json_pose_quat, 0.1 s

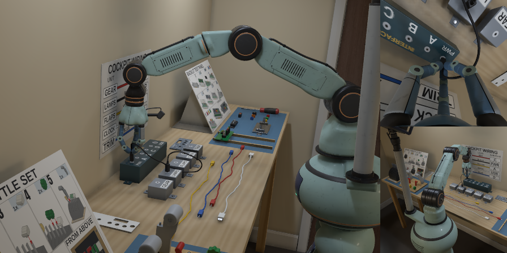R 636 179 107, 0 1 -100, -5 100 1, 4, tips 0 -10 146, 8 4 146, -10 6 147. Base. Camera 95 1558 636, 24 -93 -29, -96 -27 7
{"arm": {"position": [0.636, 0.179, 0.107], "rotation": [0.000, 0.027, -1.000, -0.003], "gripper": 0.004, "thumb": [0.000, -0.010, 0.146], "index": [0.008, 0.004, 0.146], "middle": [-0.010, 0.006, 0.147]}, "base": [0.000, 0.000, 0.000]}

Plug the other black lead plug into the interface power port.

{"arm": {"position": [0.636, 0.178, 0.107], "gripper": 0.000, "thumb": [0.000, -0.004, 0.144], "index": [0.002, 0.002, 0.143], "middle": [-0.005, 0.003, 0.144]}}
